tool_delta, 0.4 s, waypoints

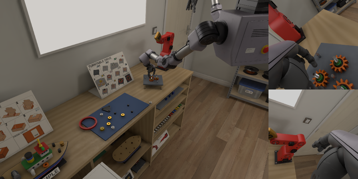R 462 247 1570, 0 100 0, -18 0 98, 96, tips 15 -12 123, 26 105 124, 5 106 125, -16 106 122, -40 102 103. L 161 802 1488, 0 100 0, -63 0 -77, 28, tips 15 -17 124, 23 -76 126, 5 -43 73, -11 -41 64, -27 -38 59. Base. Camera 891, 0 54 84, 100 0 0

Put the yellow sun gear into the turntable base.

R500500500 L503520458500500492495t500496500i500503500m500500501r500500501l500500501 B500500500
